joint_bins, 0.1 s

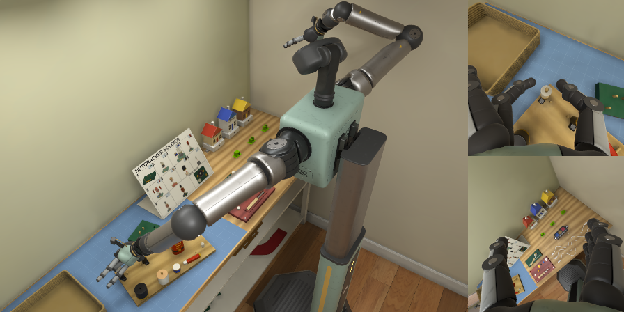R joints 48 124 -11 129 -71 20 -100, 402 -480 629, 63 -12 -77, -58 -73 -36, 126, tips 0 -75 145, 23 74 147, 0 74 147, -23 74 147. L joints 75 78 -127 86 6 -25 -156, 557 642 143, 70 33 -64, 43 -90 0, 34, tips 0 27 145, 23 -103 129, 0 -25 146, -23 -103 129. Torso joints 935. Base. Camera -372 1019 1366, 48 -60 -64, -80 -60 -4

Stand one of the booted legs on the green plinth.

128 128 128 128 128 128 128 255 128 128 128 128 128 128 128 128 128 128 128 128 124 124 127 124 132 128 130 70 128 128 128 128 128 128 128 128 128 128 128 128 128 128 128 128
